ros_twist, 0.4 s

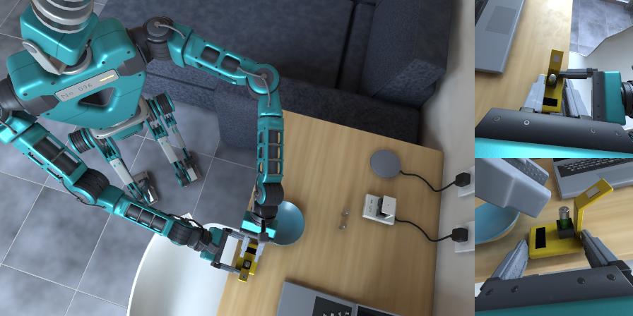R 635 163 21, 64 62 -45, 69 -72 0, 89. L 647 184 100, 49 -51 -70, -72 -69 1, 32. Camera 685 121 1047, -31 17 -93, 47 88 0

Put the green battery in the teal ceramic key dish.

right_twist: {linear: {x: 0.000, y: 0.000, z: 0.000}, angular: {x: 0.00, y: 0.00, z: 0.00}}
right_gripper: {position: 0.078}
left_twist: {linear: {x: 0.008, y: -0.009, z: -0.029}, angular: {x: 0.02, y: -0.01, z: 0.00}}
left_gripper: {position: 0.032}
